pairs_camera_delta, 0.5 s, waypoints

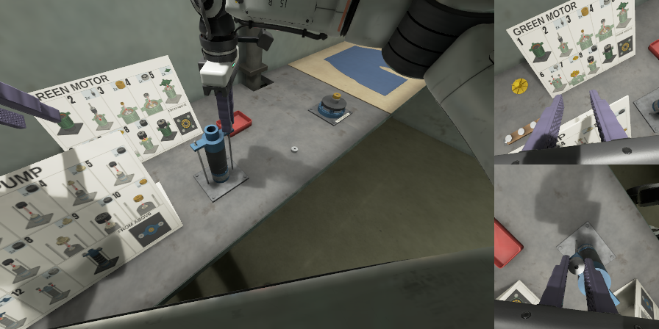R -51 -110 480, 0 61 79, -16 78 -61, 24. L -372 -82 311, -17 7 98, 95 -24 19, 43. Base. Camera 529, 0 -61 -79

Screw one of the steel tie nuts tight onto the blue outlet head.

R: position x=-1 y=+1 z=+1 rotation rx=+0.0 ry=+0.0 rz=-0.1 grip=+15 | L: position x=+0 y=+0 z=+0 | base forward=+0 left=+0 turn_left=+0.0
